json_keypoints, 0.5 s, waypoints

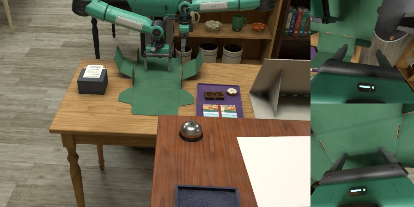R 486 82 24, 0 0 -100, 10 -99 0, 108. L 366 194 102, 0 -1 -100, -99 -11 0, 90. Base. Camera 2074 331 954, -80 -13 -58, -16 99 0
{"right": {"points": [485.6, 81.6, 143.5, 479.6, 145.6, 23.7, 492.4, 18.5, 23.3]}, "left": {"points": [365.4, 195.3, 221.8, 310.8, 188.4, 101.7, 420.5, 200.6, 101.8]}, "base": [0.0, 0.0, 0.000]}

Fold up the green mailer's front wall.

{"right": {"points": [485.5, 81.8, 125.0, 479.4, 145.8, 5.3, 492.2, 18.7, 4.8]}, "left": {"points": [365.6, 195.7, 173.7, 310.9, 188.6, 53.6, 420.6, 201.0, 53.7]}}
